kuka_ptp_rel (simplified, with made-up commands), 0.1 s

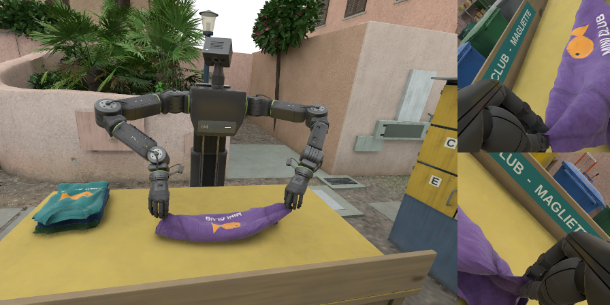R joints 81 60 -108 111 29 -47 78, 549 -227 869, 10 1 -99, 99 7 10, 0, tips 13 37 104, 18 45 106, 3 39 106, -11 38 102, -23 39 92. L joints 93 53 -115 91 107 -28 -24, 580 213 900, 4 -5 -100, -64 77 -7, 0, tips 12 -32 105, 19 -42 105, 6 -42 106, -11 -38 102, -24 -40 91. Torso joints 731. Base. Camera 1217 -182 1329, -92 22 -32, 21 97 7

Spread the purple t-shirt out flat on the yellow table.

R: PTP_REL {A1 0.96, A2 0.45, A3 0.18, A4 0.57, A5 0.75, A6 0.00, A7 -0.98}
L: PTP_REL {A1 1.22, A2 0.68, A3 0.20, A4 0.96, A5 -0.69, A6 -0.39, A7 1.48}
